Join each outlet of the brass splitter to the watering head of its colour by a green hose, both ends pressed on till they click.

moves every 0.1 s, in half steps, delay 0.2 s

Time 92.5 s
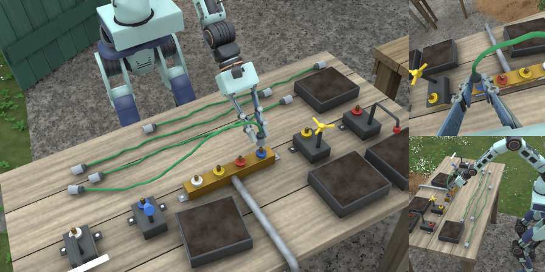C546 R512706442531571437410500456023e462595542

hold
hold
R498500499
hold
R497500500
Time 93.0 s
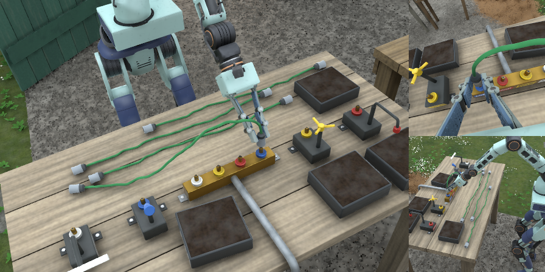C546 R512706442531572437410500456023e462595542

hold
hold
hold
R503508500
R504516498
R504518498
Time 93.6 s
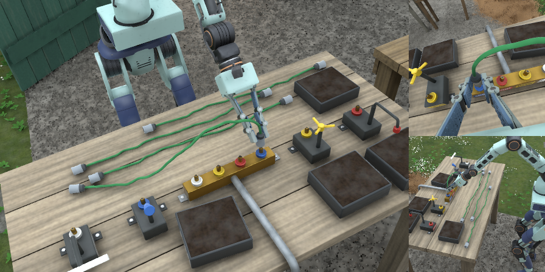C546 R512707442531572437410500456023e462595542

R501516498
R500516500
R500518500
R500518500
R500520500
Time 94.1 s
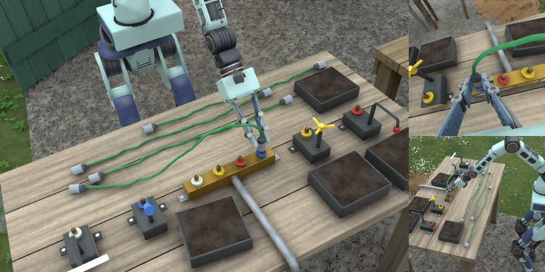C546 R513711442531571437410500456023e463598540

hold
hold
R501516498502500501500
hold
hold
